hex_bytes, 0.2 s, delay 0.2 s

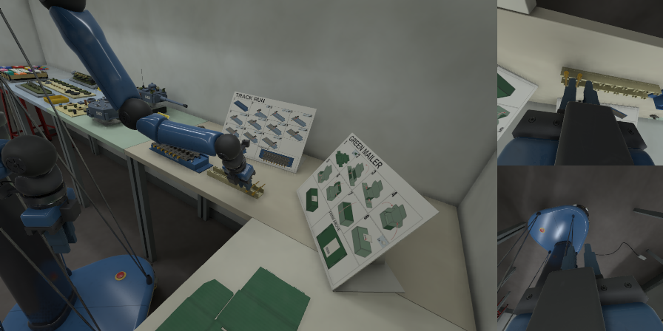R -373 459 390, 0 100 0, 10 0 -99, 18. L 34 488 725, 30 85 44, -83 1 55, 18. Base. Camera 547, 5 49 87, 100 -9 0

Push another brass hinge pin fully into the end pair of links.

800800800800800800CE6800800800800800800CE7800800800
